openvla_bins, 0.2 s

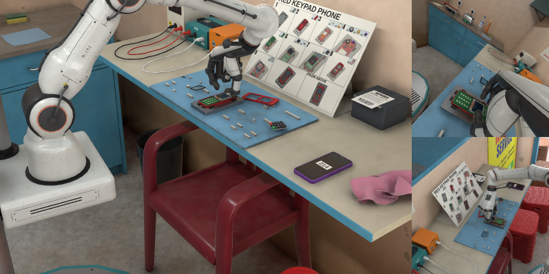R 53 -139 1765, -5 90 44, -57 -39 72, 19, tips 24 38 155, 24 95 157, 9 62 105, -14 56 92, -31 57 81. Base. Camera 791, -2 -87 -49

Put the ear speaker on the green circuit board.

127 120 124 128 128 128 35 128 128 128 128 128 128 128 128 128 128 128 128 128 128 129 128 128 128
